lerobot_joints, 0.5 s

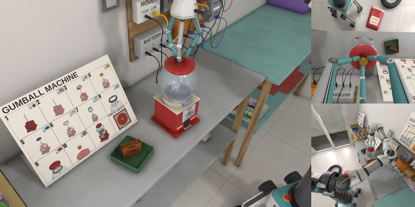R joints 107 57 -91 76 -85 103 -159, 573 -372 317, 0 0 -100, 100 -3 0, 24, tips 0 -18 199, 16 10 200, -17 8 200. Torso joints 376. Base. Camera 913 324 802, -25 -69 -68, -94 33 0
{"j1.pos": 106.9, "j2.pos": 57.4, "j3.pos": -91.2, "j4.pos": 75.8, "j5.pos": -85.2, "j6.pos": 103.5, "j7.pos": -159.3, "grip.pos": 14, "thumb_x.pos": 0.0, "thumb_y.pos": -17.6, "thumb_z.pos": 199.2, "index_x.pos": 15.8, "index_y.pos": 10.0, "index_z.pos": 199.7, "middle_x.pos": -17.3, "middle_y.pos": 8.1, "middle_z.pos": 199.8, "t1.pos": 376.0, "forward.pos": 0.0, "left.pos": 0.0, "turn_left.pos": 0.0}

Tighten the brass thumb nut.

{"j1.pos": 106.7, "j2.pos": 57.4, "j3.pos": -90.8, "j4.pos": 75.8, "j5.pos": -85.2, "j6.pos": 103.7, "j7.pos": -139.8, "grip.pos": 17, "thumb_x.pos": 0.0, "thumb_y.pos": 9.7, "thumb_z.pos": 187.5, "index_x.pos": -21.4, "index_y.pos": -13.5, "index_z.pos": 180.5, "middle_x.pos": 22.6, "middle_y.pos": -10.0, "middle_z.pos": 180.5, "t1.pos": 376.1, "forward.pos": 0.1, "left.pos": -0.1, "turn_left.pos": 0.0}
